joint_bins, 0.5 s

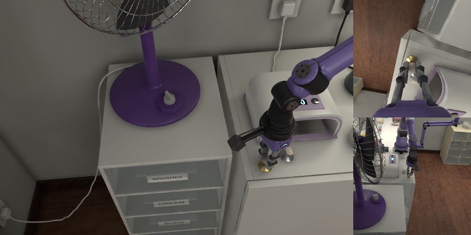R joints -9 22 111 0 47 -11, 304 51 50, 0 0 -100, 35 -94 0, 15. Camera 502 435 687, 0 -64 -77, -100 6 -5

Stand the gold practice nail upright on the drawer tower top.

166 166 37 128 180 143 34
